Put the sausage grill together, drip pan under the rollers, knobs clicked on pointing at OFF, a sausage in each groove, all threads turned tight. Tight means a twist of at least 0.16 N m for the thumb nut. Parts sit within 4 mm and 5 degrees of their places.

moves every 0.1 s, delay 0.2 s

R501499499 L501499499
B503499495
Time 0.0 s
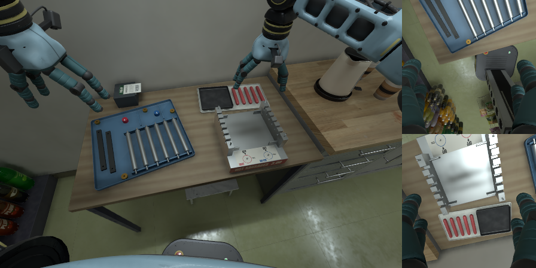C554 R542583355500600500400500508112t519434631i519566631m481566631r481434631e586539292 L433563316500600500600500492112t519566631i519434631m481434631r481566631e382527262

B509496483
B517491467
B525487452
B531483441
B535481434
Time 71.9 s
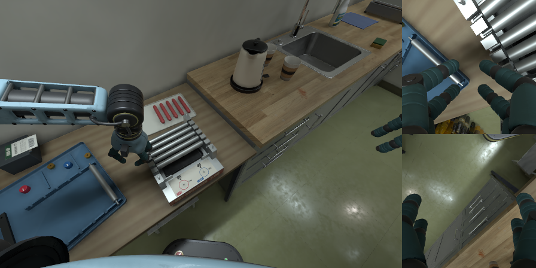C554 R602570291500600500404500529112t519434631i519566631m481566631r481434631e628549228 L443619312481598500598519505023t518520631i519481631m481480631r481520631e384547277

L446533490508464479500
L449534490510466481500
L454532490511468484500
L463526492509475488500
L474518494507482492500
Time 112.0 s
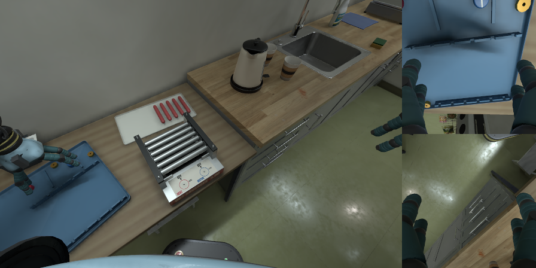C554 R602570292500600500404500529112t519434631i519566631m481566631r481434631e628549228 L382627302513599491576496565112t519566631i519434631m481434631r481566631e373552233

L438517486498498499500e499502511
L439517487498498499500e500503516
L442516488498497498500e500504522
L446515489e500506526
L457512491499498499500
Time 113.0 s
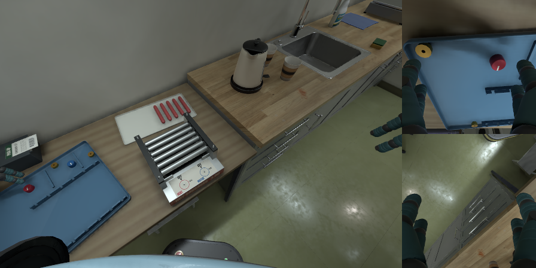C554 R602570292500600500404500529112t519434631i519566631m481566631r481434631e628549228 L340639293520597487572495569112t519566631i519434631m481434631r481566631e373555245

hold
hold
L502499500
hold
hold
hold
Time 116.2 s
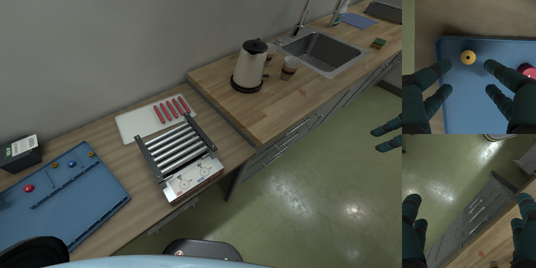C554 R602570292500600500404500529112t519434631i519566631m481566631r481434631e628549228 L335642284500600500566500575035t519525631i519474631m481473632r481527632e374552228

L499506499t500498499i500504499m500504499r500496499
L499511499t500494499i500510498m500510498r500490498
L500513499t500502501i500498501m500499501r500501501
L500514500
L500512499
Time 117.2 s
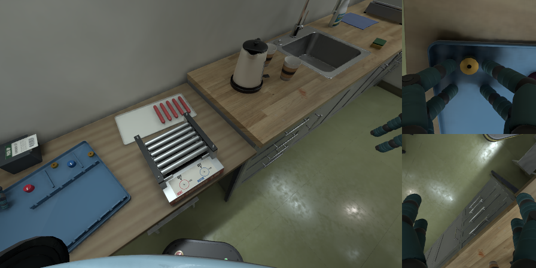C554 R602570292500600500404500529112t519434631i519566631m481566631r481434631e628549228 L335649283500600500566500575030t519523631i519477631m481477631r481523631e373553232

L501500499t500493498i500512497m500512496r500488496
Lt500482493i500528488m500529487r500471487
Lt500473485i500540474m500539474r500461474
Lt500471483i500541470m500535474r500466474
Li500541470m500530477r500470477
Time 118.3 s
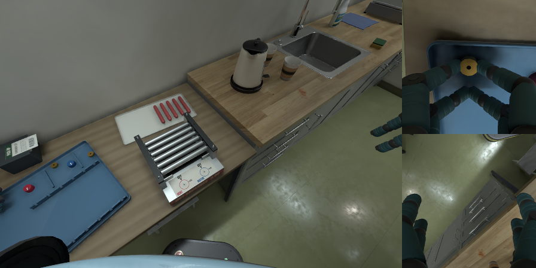C554 R602570292500600500404500529112t519434631i519566631m481566631r481434631e628549228 L335649283500600500566500575014t519515629i519485630m481496626r481505626e374553231

L523474504
L539474508e504494480
L552476511e505494480
L560477513e504495485
L564477513e504494488
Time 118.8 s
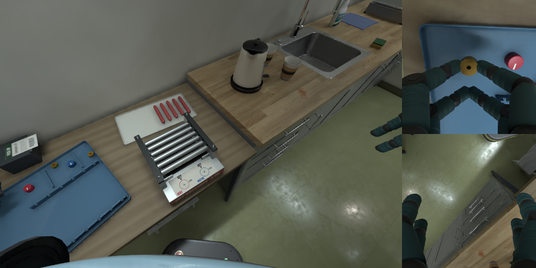C554 R602570292500600500404500529112t519434631i519566631m481566631r481434631e628549228 L344639285500600500566500575014t519515629i519485630m481496626r481505626e375550225

L565477514e502494495
L565478514e501497498
Re500498499 L565480514e499499505
L566482513e497502509
L567483514e495502516
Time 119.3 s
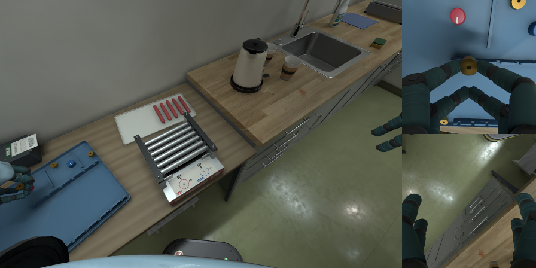C554 R602570292500600500404500529112t519434631i519566631m481566631r481434631e628549229 L374628292499600500566501575014t519515629i519485630m481496626r481505626e376547220

L567485514e494505523
L567487515e494507532
L567489515t500473485i500542469
L568491514
L568492514
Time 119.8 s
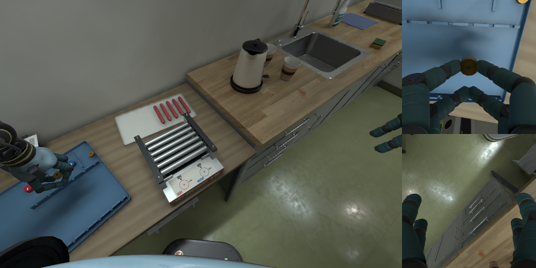C554 R602570292500600500404500529112t519434631i519566631m481566631r481434631e628549228 L403622299499600500566501575014t519515629i519485630m481496626r481505626e373549231

L568493514
L567493514
L567493514
L567493514e522509570
L567493514
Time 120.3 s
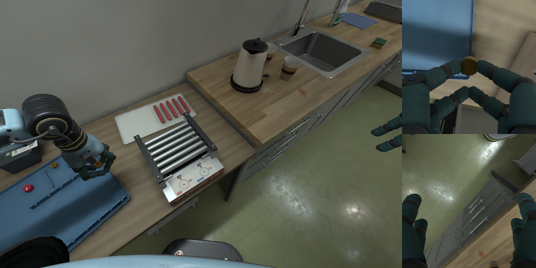C554 R602570292500600500404500529112t519434631i519566631m481566631r481434631e628549228 L433619306499600500566501575014t519515629i519485630m481496626r481505626e375554257

L567493514
L567493514
L567493514
L567493514e554504553
L567494514e558502547
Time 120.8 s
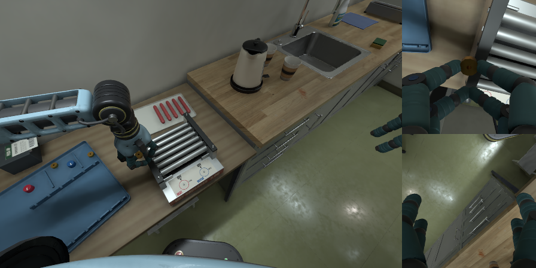C554 R602570291500600500404500529112t519434631i519566631m481566631r481434631e628549228 L460616312499600500566501575014t519515629i519485630m481496626r481505626e387558281

L567494514e561498541
L567494514e562499534
L566496514
L565499514
L560504513
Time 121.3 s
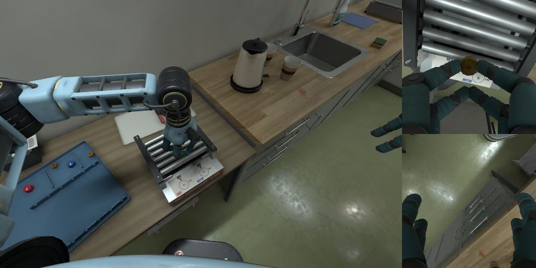C554 R602570291500600500404500529112t519434631i519566631m481566631r481434631e627549228 L492614319499600499566501575014t519515629i519485630m481496626r481505626e417558304

L552508512
L535513508
L519515505
L506512502
hold
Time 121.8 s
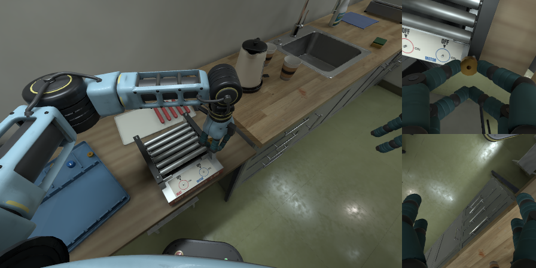C554 R602570291500600500404500529112t519434631i519566631m481566631r481434631e627549228 L513617323499600499566501575014t519515629i519485630m481496626r481505626e437560308

L499502500
hold
hold
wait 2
L498499499t500473486i500542468
L497499499
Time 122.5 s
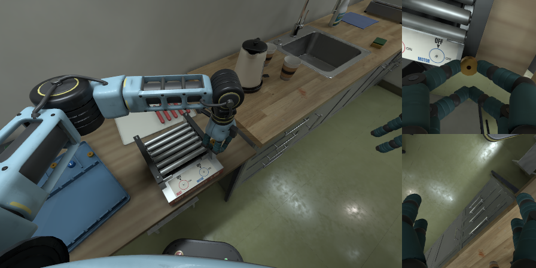C554 R602570291500600500404500529112t519434631i519566631m481566631r481434631e627549228 L513619323500600500566500575014t519515629i519485630m481496626r481505626e438561308

hold
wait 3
L499501499
L499503499499500501500
L499505499
L499505499
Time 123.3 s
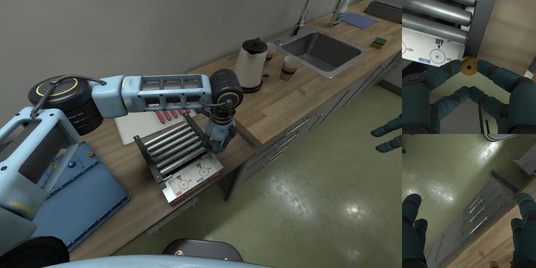C554 R602570291500600500404500529112t519434631i519566631m481566631r481434631e627549228 L513619323500600500566500575014t519515629i519485630m481496626r481505626e438561308

L500505499
L499505499
L499505499
L499505499
L499504499
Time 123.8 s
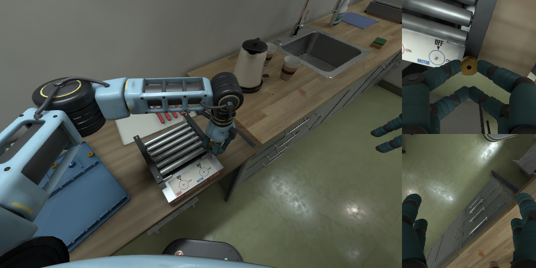C554 R602570291500600500404500529112t519434631i519566631m481566631r481434631e627549228 L513622323499600499566501575014t519515629i519485630m481496626r481505626e438562308

hold
L499499499
hold
hold
hold
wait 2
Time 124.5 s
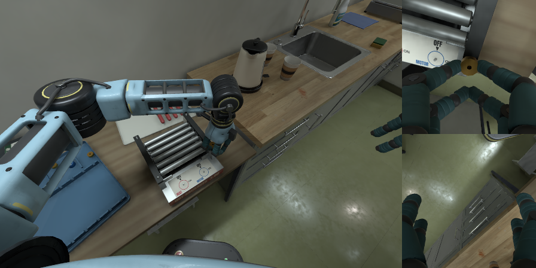C554 R602570291500600500404500529112t519434631i519566631m481566631r481434631e627549228 L513623323499600499566501575016t519517630i519484630m481494627r481506627e439563308

Lt500480491i500532480m500523485r500477485
Lt500494498i500510496m500507497r500493497
Lt500501500i500499500m500499500r500501500
Lt500503500i500497500m500497500r500503500
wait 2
Li500499500
hold
L499498499m500498500r500502500
L499491499t500501501i500498501m500492503r500508503
L496483499500498500500m500491503r500509503
L487479500500493500500t500501501m500492503r500508503
L475478500500487500500t500502500i500498500m500493502r500507502
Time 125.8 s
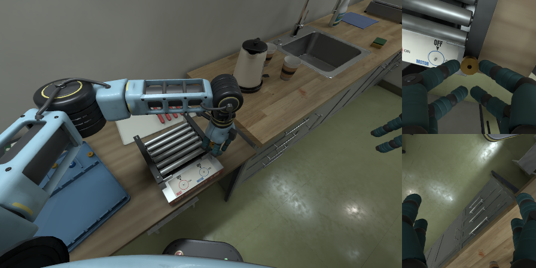C554 R602570291500600500404500529112t519434631i519566631m481566631r481434631e627549228 L513621323499600499566501575022t519519630i519481630m481488628r481512628e438562308

L459481500500478500500t500502500i500498500m500494501
L446485499500471500500m500496501r500504501
L438490499500466500500m500497501
L434494499500464500500
L433497499499464500500
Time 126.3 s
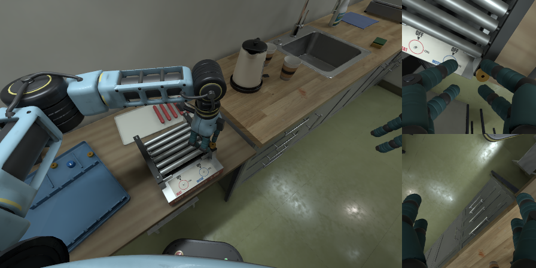C554 R602570291500600500404500529112t519434631i519566631m481566631r481434631e627549228 L498613324500600499542501591027t519522631i519479631m481479630r481521630e421559305

L432498499499464500500
L432499500499463501500
L432499500500463501500
L432500500500463501500
L432501499500464501500
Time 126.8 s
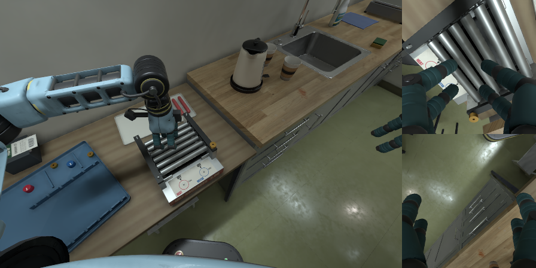C554 R602570291500600500404500529112t519434631i519566631m481566631r481434631e627549228 L469612324501600500489501599027t519522631i519478631m481478631r481522631e396558292

L433503499499464501500
L434505499499463501500
L434507500500463501500
L435510500500464501500
L436512500500464501500
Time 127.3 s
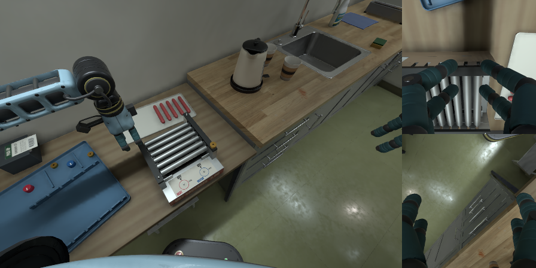C554 R602570291500600500404500529112t519434631i519566631m481566631r481434631e628549228 L443612324501600500442501582027t519522631i519478631m481478631r481522631e383557276

L436514499500464501500
L437516499500464501500
L437518499500464501500
L438520500500464501500
L438523499500464501500
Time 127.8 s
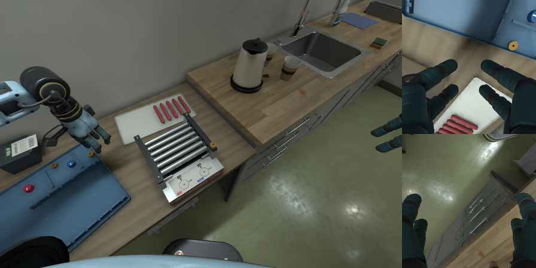C554 R602570291500600500404500529112t519434631i519566631m481566631r481434631e628549228 L415618324501600500408501539027t519522631i519478631m481478631r481522631e375555259

L439524499501464501500
L439525499501464501500
L439525500500464501500
L439525500500465501500
L442524500500466501500
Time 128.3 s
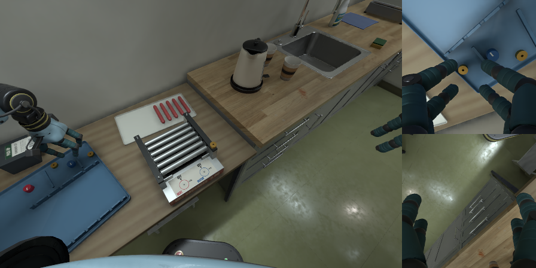C554 R602570291500600500404500529112t519434631i519566631m481566631r481434631e628549228 L385629325501600500402501479027t519522631i519478631m481478631r481522631e374554252

L448522499501469501500
L460517500501476501500
L472512499500483501500
L486506500500491501500
hold
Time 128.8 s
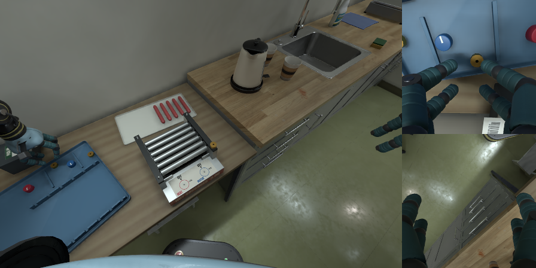C554 R602570291500600500404500529112t519434631i519566631m481566631r481434631e628549228 L362639325500600500422500437027t519522631i519478631m481478631r481522631e375556255

hold
hold
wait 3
L502499500
hold
hold
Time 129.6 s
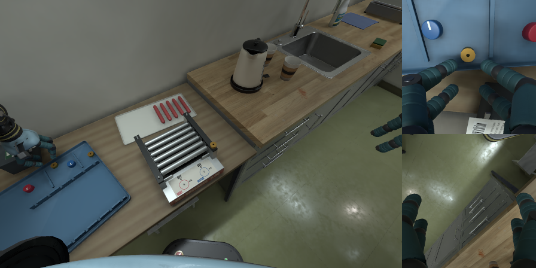C554 R602570291500600500404500529112t519434631i519566631m481566631r481434631e628549228 L360640325500600500425500433027t519522631i519478631m481478631r481522631e375556255

L501500499
hold
hold
L500503499
L500508499
L500514499
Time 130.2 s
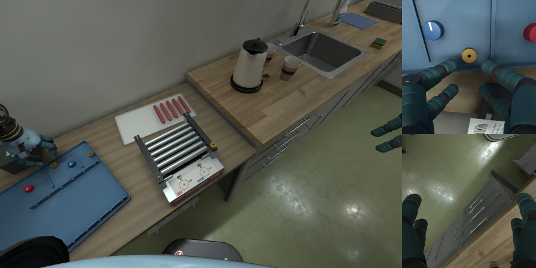C554 R602570291500600500404500529112t519434631i519566631m481566631r481434631e628549228 L360640325500600500425500433027t519522631i519478631m481478631r481522631e375556255

L500517499
L500517499
L500515499
L500511499
hold
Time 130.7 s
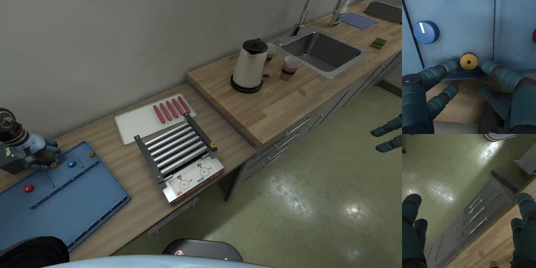C554 R602570291500600500404500529112t519434631i519566631m481566631r481434631e628549228 L360648325500600500425500433027t519522631i519478631m481478631r481522631e375559258

hold
Li500501500m500501500
Lt500490500i500504500m500505500r500491500
hold
Lt500496500i500504500m500505500r500496500
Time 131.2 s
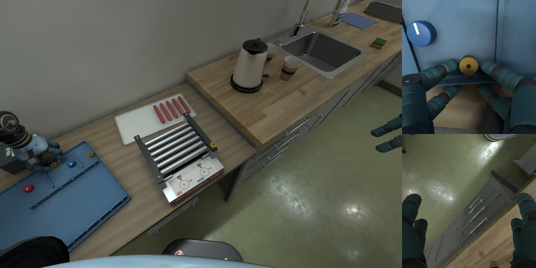C554 R602570291500600500404500529112t519434631i519566631m481566631r481434631e628549228 L360649325500600500425500433024t519520631i519479631m481479631r481520631e376559258

Lt500502500i500499500m500505500r500496500
L500500499m500505500
Lt500491497i500512496m500510496r500490496
Lt500479490i500530485m500526485r500474485
Lt500470483i500543472m500537472r500463472
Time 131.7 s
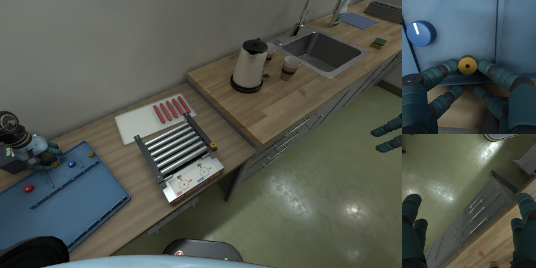C554 R602570291500600500404500529112t519434631i519566631m481566631r481434631e628549228 L360649325500600500425500433019t519516631i519481631m481488630r481511630e376559258

Lt500471483i500543470
Lt500473485i500542471m500530477r500470477
Lt500474485m500529478
Li500541472r500471478
Lt500475486i500541473m500529479r500472479
Rt500501500i500499500m500499500r500501500
R496502500500496500500t500512500i500488500m500488500r500512500 L500494499
R488506503500490500500 L501485499m500528479
R475512507500479500500t500511499i500489499m500489499r500511499 L507477501501501500500
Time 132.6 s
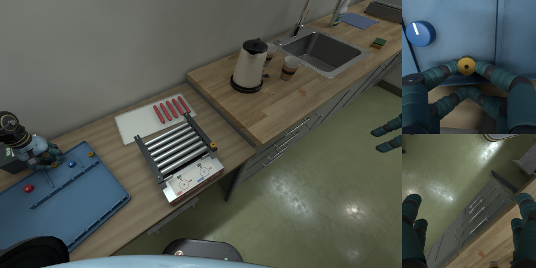C554 R602570291500600500404500529112t519435631i519565631m481565631r481435631e628549228 L360649325500600500425500433014t519512629i519482630m481494627r481504627e376559258

R462518511500468500500t500511499i500490499m500490499r500510499 L518472503500503500500
R452523515500458500500t500512500i500489500m500489500r500511500 L533469505500505500500
R445526518500453501500t500513500i500488500m500488500r500512500 L547468508500507500500
R442528519500450501500t500513500i500488500m500488500r500512500 L556468509500509499500
R441528519500449501500t500512500i500488500m500488500r500512500 L560468510500509499500
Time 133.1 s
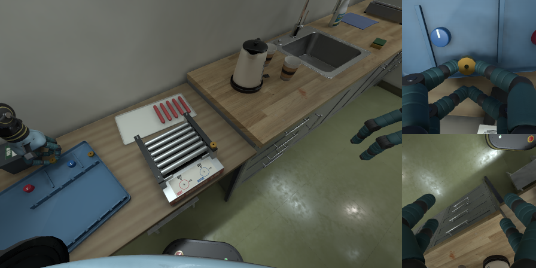C554 R588577296501600500401501487075t519456631i519547631m481547631r481453631e627548239 L368639326499600500423500436014t519512629i519482630m481494627r481504627e375556255

R440528518501448501500t500512500i500488500m500488500r500512500 L562469510500510499500
R440528518501449501500t500511500i500488500m500488500r500512500 L563470510500510499500
R440528518501449502500t500505500i500489500m500489500r500511500 L564472510500510499500
R440529518500449501500t500504500i500495500m500495500r500505500e470506554 L564473510499509499500
R440529518500448501500t500501500r500501500e464507553 L565475511499509499500
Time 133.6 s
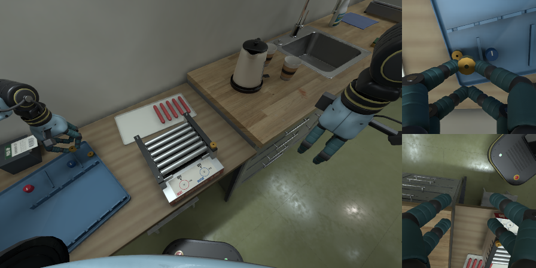C554 R562590305501600500438500422039t519474631i519529631m481529631r481471631e620549262 L394625331500600501415500448014t519512629i519482630m481494627r481504627e375556258

R440529519501448501500t500507499i500492498m500492498r500508498e460508550 L565476511500509499500e514503536
R440528519501449501500t500501500i500498500m500498500r500502500 L566480511500510500500e518504539
R440528519501449501500t500505499i500491498m500491498r500509498 L566484510500510500500t500476487m500528480r500473480e521505540
R440528518501449501500t500497501i500501501m500501501r500499501 L564493509500509499500e525508541
R440528518501449501500 L558502509500508499500
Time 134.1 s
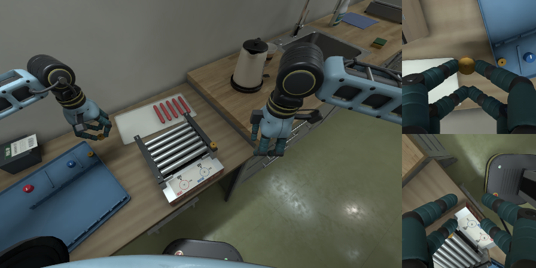C554 R535602313501600499511499401027t519479631i519522631m481522631r481478631e602552284 L422615336499600500408500461014t519512629i519482630m481494627r481504627e382558273

R446527517501453501500i500504501m500504501 L544509507500506499500
R454526514501460501500t500499500r500498500 L528514504
R466523510501470501500 L513513500501502499500
R478520506501481501500
R489518503501490501500 L502502498
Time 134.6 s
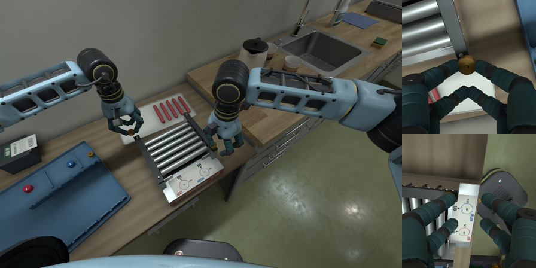C554 R512614321501600499572498431031t519476631i519523631m481523631r481477631e582557295 L442617339500600500405500470014t519512629i519482630m481494627r481504627e389561283

R496517501501495501500 L501499499500500500500
R499513500
hold
hold
hold
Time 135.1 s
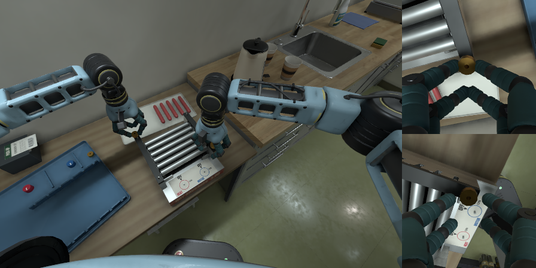C554 R507622322501600499581499442031t519477631i519524631m481524631r481477631e578561295 L443619339500600500404500470014t519512629i519482630m481494627r481504627e389561283

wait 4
R502500499
hold
hold
hold
R501499499 L501500499
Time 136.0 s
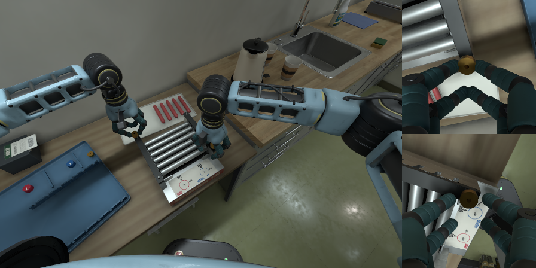C554 R508622322500600500581499441031t519477631i519524631m481524631r481477631e579561295 L443619339500600500404501470014t519512629i519482630m481494627r481504627e390561283

L502502499500500499500
L502503499499500498500
L502504499
L501505499
L501505499
L501505499
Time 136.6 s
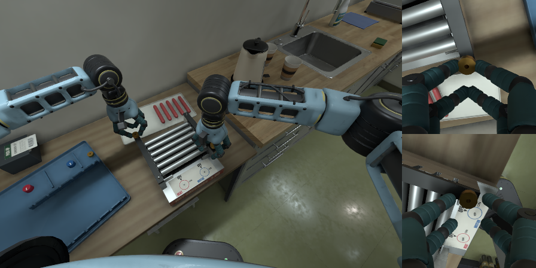C554 R508622322500600500581499441031t519477631i519524631m481524631r481477631e579561295 L443620339502600499405502470014t519512629i519482630m481494627r481504627e390562283

L501505499
L501504499
L501503499
hold
L501499499
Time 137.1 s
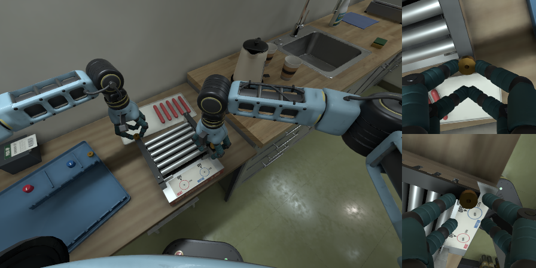C554 R508622322500600500581499441031t519477631i519524631m481524631r481477631e579561295 L443623339502600499405502470014t519512629i519483630m481494627r481504627e390563283

Lt500476488i500541472
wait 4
R499499500500511500500t500503499i500496499m500496499r500503499 L503499499501514500500t500478489i500537476m500525483r500475483
R497499502501523500500t500506498i500491498m500491498r500508498 L505499499501530500500t500482492i500532481m500520488r500481488
R496499503501531500500t500503499i500496499m500496499r500503499 L508499499500548500500t500485494i500528485m500516491r500484491
R497499503501532500500t500505499i500492498m500492498r500508498 L510500498500559500500t500487495i500526487m500513493r500487493
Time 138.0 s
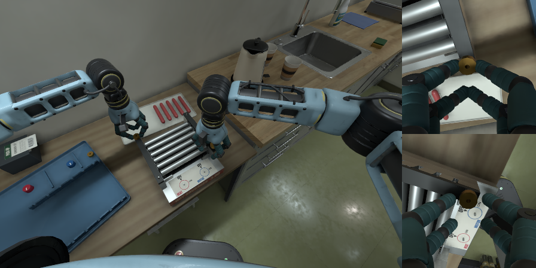C554 R507622323500600499577499436028t519478631i519522631m481522631r481478631e578561295 L444622339502600500402502479014t519513630i519483630m481494627r481504627e390563284

R498499502500522500500t500502501i500502501m500497501r500502501 L511500496500566500500t500488496i500523489m500511494r500489494
R499500500500514500500t500502501 L511499494500569500500t500489496i500522490m500509495r500490495
R499500501500518500500t500497501m500498502r500501502 L509500492500570500500i500520491m500508496r500491496
R499500503501530500500r500503501 L508500491500569500500t500490496r500492496
R499500506501546500500t500503499i500494499m500496498r500504499e496501501 L506500489500569500500t500490497i500519492m500507497r500493497e501496502
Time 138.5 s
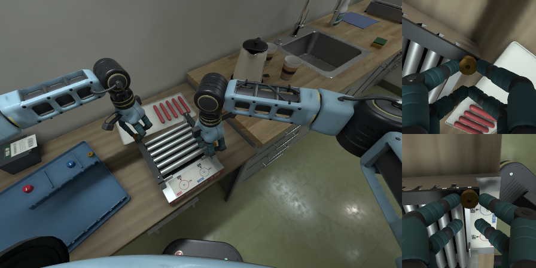C554 R506622324500600500549500413021t519482631i519520631m481515631r481483630e577562296 L448622339501600498424502565015t518514631i519483630m481493627r481505627e392563286

R499500508500559500500t500509497i500488496m500490495r500509496e495502501 L504500488500569500500i500518492e499495500
R501500510500567501500t500504500i500496500m500501500r500501500e496503500 L501500487500570500500t500491497e496495498
R503499510500569500500t500500501i500498499m500499500r500501500e497504500 L499500488500570500500i500517493m500507497r500494497
R506499509501570500500t500504499i500492497m500495499r500505499e501503499 L496500488500569500500
R507499508501570500500t500508497i500485494m500488495r500512495 L495500489500569500500
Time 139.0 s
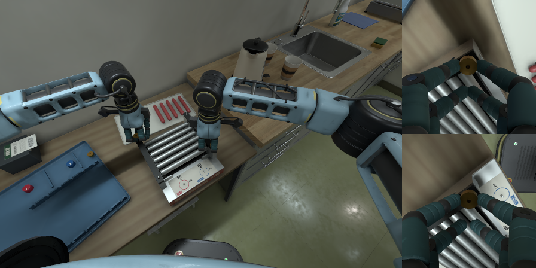C554 R506622327500600500473500404018t519483631i519517631m481510629r481489629e575563296 L450622334499600498519502598015t518515631i519483630m481493628r481505628e391561286

R509500506501570500500t500509496i500485494m500488495r500512495 L493500491499569500500
R510500504500570500500t500510496i500484494m500490495r500510495 L491500492499569500500
R511499502500570500500 L490500494500569500500
R512499500500570500500t500509497m500491496e508505497 L489500497500569500500
R511499497500570500500r500509496e510504496 L489500499500569500500
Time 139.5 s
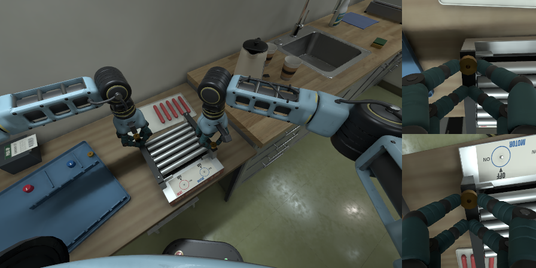C554 R509622331500600500403500477015t518484630i519516630m481505628r481494628e577566295 L447623331498600500595502532016t518515631i519483630m481493628r481505628e388560282

R511499495500570500500e510504496 L489500501500569500500
R510499493500570500500 L490500503500569500500
R508499491500570500500 L491500505500569500500
R506500490500570500500 L493500507500570501500i499516493m500506497
R504500489500571500500 L495500508500570501500i499516493e501497502
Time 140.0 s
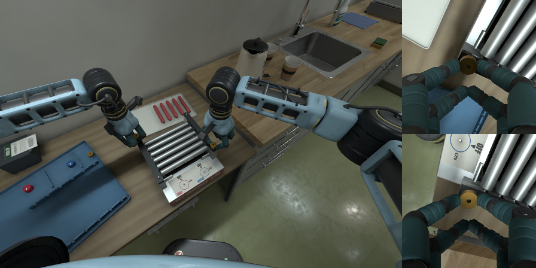C554 R514622329500600500433500574016t518484630i519516630m481505628r481493628e582568293 L442622331500600502575502434016t518515631i519483630m481493628r481505628e386559279

R502499488500571500500 L497500509500569500500i499516493e503495505
R500499488500570500500 L499500510500568500500t500493498i499513496m500505498r500496498e504498506
R497500489500570500500 L501500509501560500500t500498499i500505498m500502499r500499499e505499507
R495500490500570500500 L502500507501549500500t500502500i500499500m500499500r500501500
R493499491500570500500e494509499 L502500504501531500500t500504500i500497500m500497500r500503500
